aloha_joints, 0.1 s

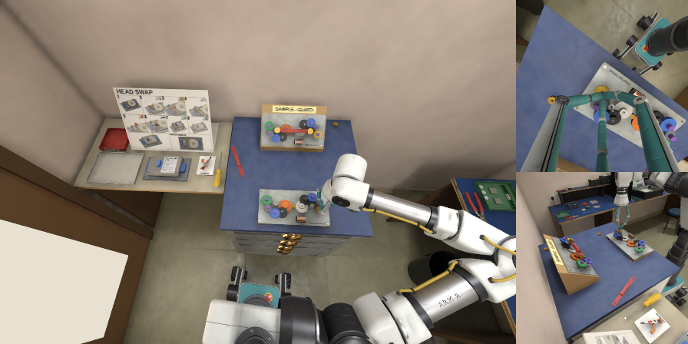R joints 129 59 -114 136 107 -83 -27, 435 -212 74, -1 0 -100, -16 99 0, 0, tips 0 -5 200, 6 4 201, -5 4 201. Torso joints 295. Base. Camera 111 0 907, 47 7 -88, 13 -99 0
[2.255, 1.026, -1.981, 2.380, 1.868, -1.443, -0.464, 0.00, 0.000, -0.005, 0.200, 0.006, 0.004, 0.201, -0.005, 0.004, 0.201, 0.295, 0.000, 0.000, 0.000]

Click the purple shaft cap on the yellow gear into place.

[2.239, 1.026, -1.989, 2.384, 1.847, -1.433, -0.460, 0.00, 0.000, 0.001, 0.198, -0.001, 0.000, 0.198, 0.003, -0.002, 0.198, 0.295, 0.000, 0.000, 0.000]
